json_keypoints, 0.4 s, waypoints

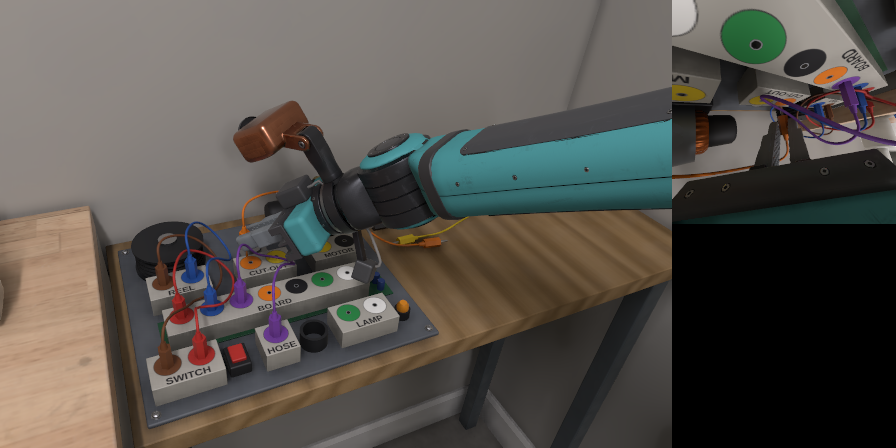R 597 397 62, 40 73 -55, -88 48 0, 13. Camera 52 408 461, 80 -18 -57, -18 -98 5
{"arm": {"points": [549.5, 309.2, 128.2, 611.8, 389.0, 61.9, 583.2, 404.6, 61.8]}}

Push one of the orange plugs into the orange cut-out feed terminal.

{"arm": {"points": [537.4, 306.3, 129.6, 593.9, 389.1, 62.9, 576.3, 398.7, 62.9]}}
